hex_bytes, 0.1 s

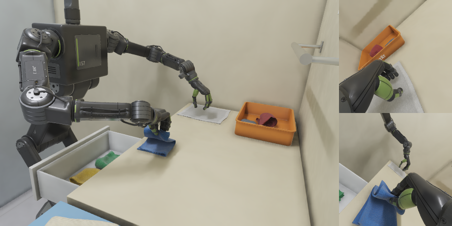R -26 398 899, 17 90 39, 33 -43 84, 3, tips 14 32 126, 21 49 125, 3 50 127, -13 47 122, -28 49 109. L 188 402 1246, 0 100 0, -90 0 43, 35, tips 15 -22 124, 21 -72 125, 4 -72 125, -12 -73 122, -28 -74 109. Base. Camera 1293, 2 34 94, 100 -5 0

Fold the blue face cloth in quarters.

7FC7A28147BC7F77FEFFF800800800800800800800800800800800800800800800800800800800800800A41800800800800800800800800800800800800800800800800800800
